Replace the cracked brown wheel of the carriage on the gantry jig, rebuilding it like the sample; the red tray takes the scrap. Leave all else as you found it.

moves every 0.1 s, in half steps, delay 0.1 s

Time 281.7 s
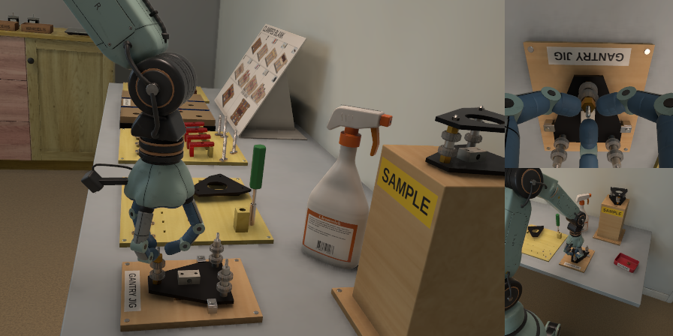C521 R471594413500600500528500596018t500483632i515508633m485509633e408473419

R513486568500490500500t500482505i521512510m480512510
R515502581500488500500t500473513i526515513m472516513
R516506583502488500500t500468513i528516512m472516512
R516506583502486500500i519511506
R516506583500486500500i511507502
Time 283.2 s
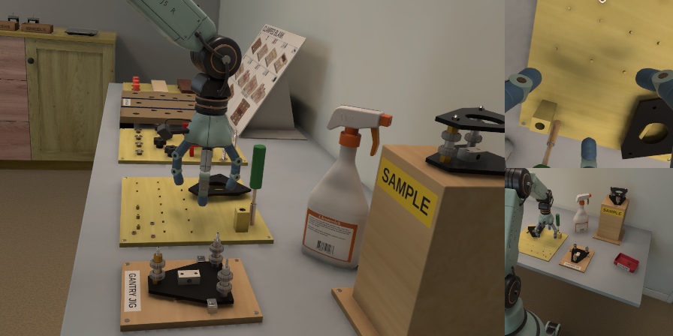C521 R483593477499600500496500600100t500441647i550529647m450529647e418486442

R516506583502488500500
R516506583502488500500
R515506581500488500500
R513506578500488500500
R513506564502490500500
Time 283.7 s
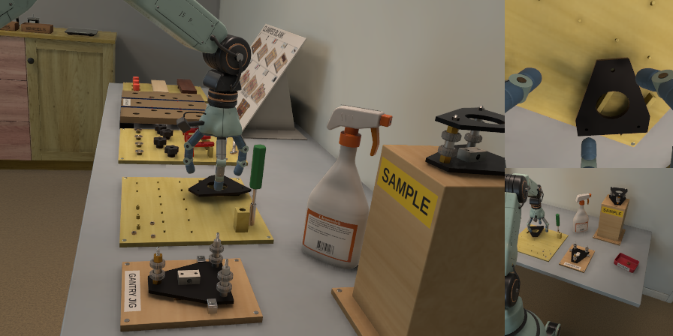C521 R487595500500600500484500599100t500441647i550529647m450529647e423497454

R510504544502494498500
R505502526502496498500
R503502512500498500500
hold
R500500498
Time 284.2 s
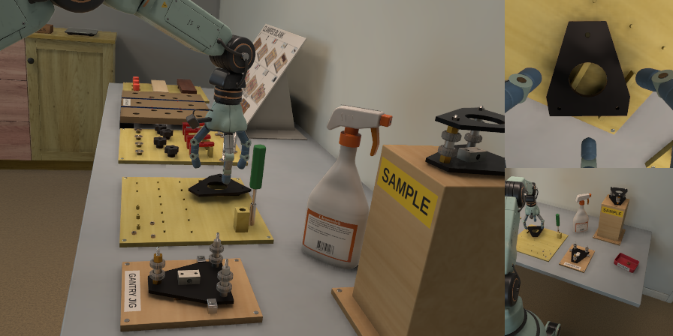C521 R489596511500600500479500598100t500441647i550529647m450529647e425505460

hold
R500506498
R500518498
R500530498
R500536498
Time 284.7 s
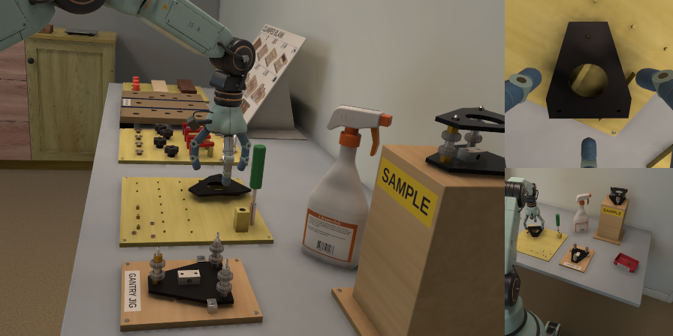C521 R489597510500600500479500598100t500441647i550529647m450529647e426505460

R500536498
R500528500
R500518500
hold
hold
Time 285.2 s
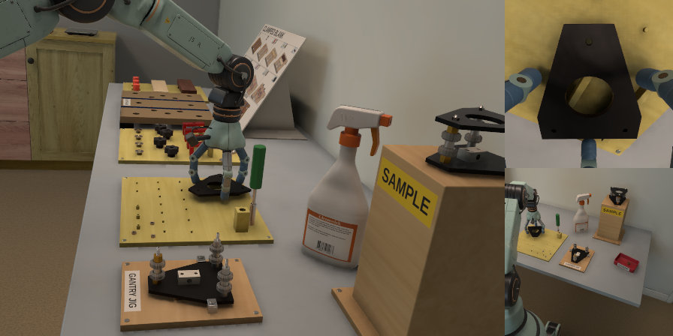C521 R489605510500600500479500598100t500441647i550529647m450529647e427508461

Rt500506500i496497500m504498500
Ri492495500
Ri496498500m504498500
Ri496498500m504498500
Ri500500499m504498500
Rt500501500m499500500
Rt500504499i491495499m509495499
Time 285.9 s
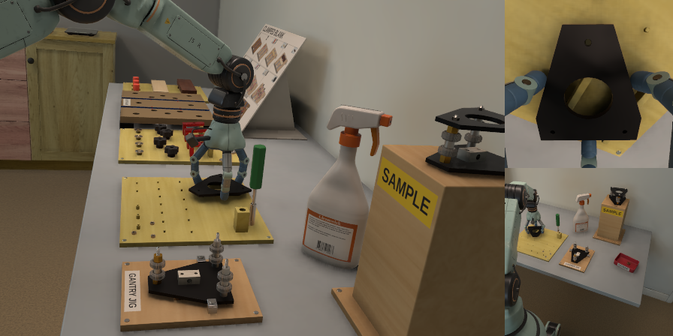C521 R489605510500600500479500598090t500446647i546526647m454527647e427508461

Rt500520497i472484494m527484494
Rt500533492i457475484m543475484
Rt500535491i456475482m544475482
Rt500531493i461478486m539479486
Rt500526495i466480489m534482490
Rt500522497i471482492m529484493
Rt500519498i474484494m526486494
Rt500518498i476485495m524487495
Rt500517498i477486495m523488495
Rt500518498m523487495
R500498500t500519498i475485495m524487495
R500490500
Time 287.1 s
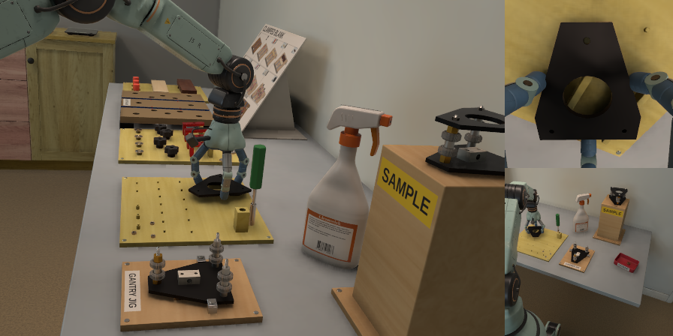C521 R489606510500600500479500598086t500448646i543525646m456525646e427509461

R500480498
R495470486500502500500
R491462470500506500500t500520498i474484494m525486495
R484466445500510500500
R475476421500512500500
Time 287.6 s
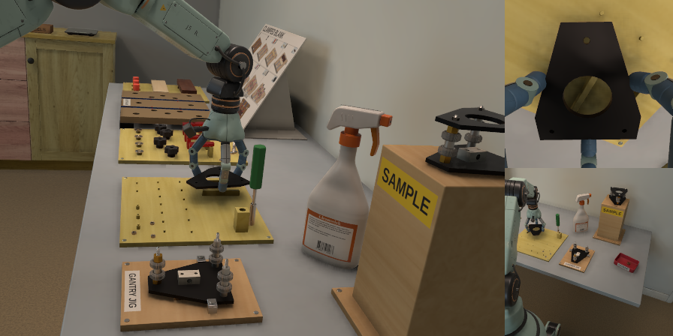C521 R488599505500600500482500598086t500448646i544525646m457525646e425503458

R472482409500514500500
R472484407500514500500t500520497
R472484407500514500500t500521497m525485494
R472484409498516502500
R476484407498516502500
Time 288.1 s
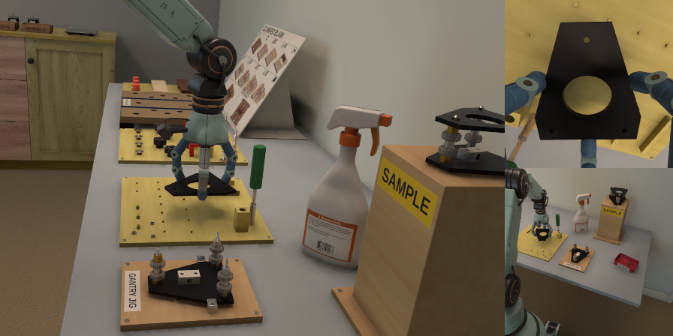C521 R480594480501600501495499600086t500448647i544524646m457525646e417487444

R480484407498516500500
R490484406500514500500
R500484408500514502500
R510484405498516502500
R516484407498516500500
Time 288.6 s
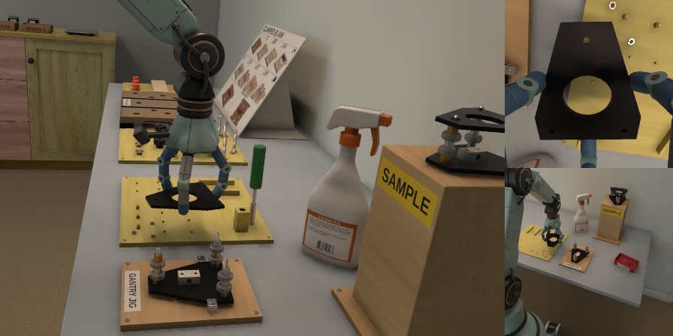C521 R478590455500600501510499600086t500448647i544524646m457525646e411478433

R520484407498514500500
R520484407498514500500
R522484407498514500500
R522486407500514500500
R518492413500514500500
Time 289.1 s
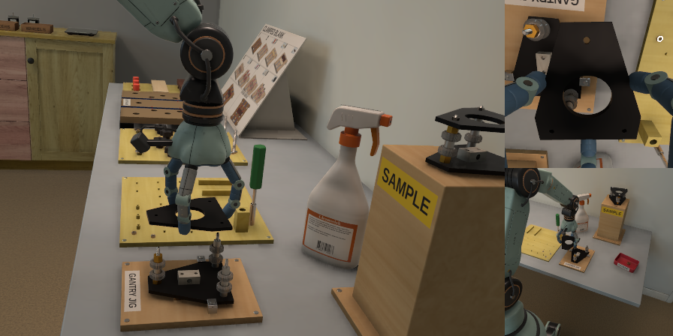C521 R483586429500600501523499597086t500448647i544524646m457525646e411476424

R517500425498512500500
R510514454498508500500
R503522484
R502516498
R500506500
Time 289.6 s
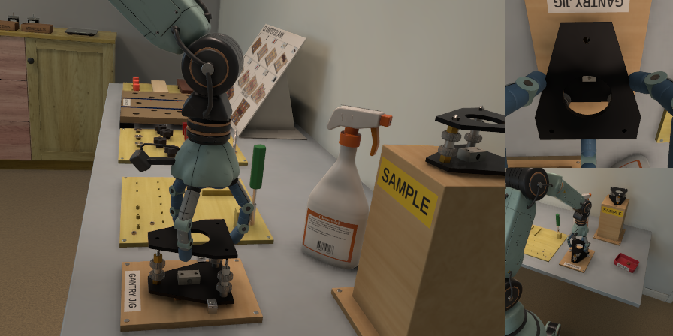C521 R486588415500600501531499595086t500448647i544524646m457525646e414478419

hold
hold
hold
R500504502
R502508502
R502508502
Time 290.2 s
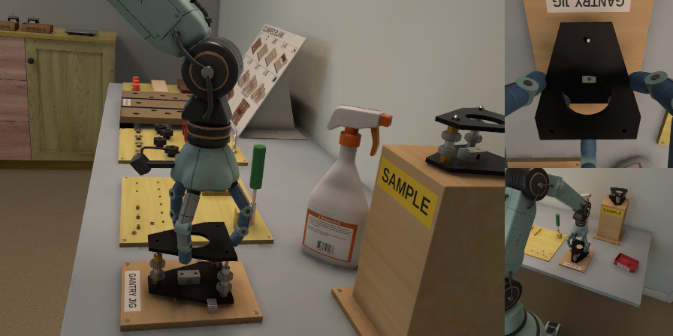C521 R486589416500600500531500595086t500448647i544524646m457525646e415478419

R500508502
R500510500
R500510500
R500510500
R500510500500500502500
